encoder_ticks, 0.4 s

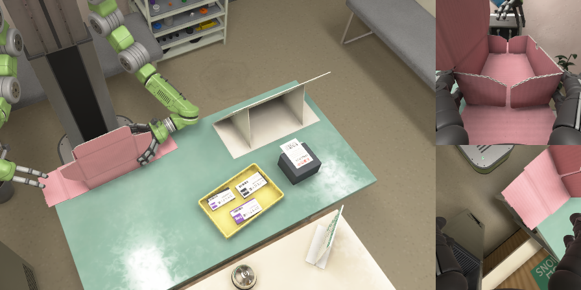R joints 26 -18 67 59 80 -151 -13, 446 -302 934, 2 29 -96, 56 79 25, 126, tips 18 -95 132, 18 95 133, -18 95 133, -18 -95 133. L joints 22 -5 40 38 122 -134 28, 454 103 896, 3 -98 -21, -100 -3 -1, 126, tips 18 78 142, 18 -79 142, -18 -79 141, -18 80 141. Torso joints 768. Base. Camera 1343 -23 2266, -46 26 -85, 46 89 3
2347,1844,2815,2721,2960,325,1905,126,18,-95,132,18,95,133,-18,95,133,-18,-95,133,2304,1996,2501,2485,3434,518,2372,126,18,78,142,18,-79,142,-18,-79,141,-18,80,141,768,0,0,2048

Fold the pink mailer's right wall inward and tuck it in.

2422,1870,2708,2757,2941,332,1720,126,18,-96,132,18,95,133,-18,95,132,-18,-95,133,2303,1998,2500,2483,3433,519,2376,126,18,59,147,18,-52,150,-18,-41,149,-18,40,149,768,0,0,2048
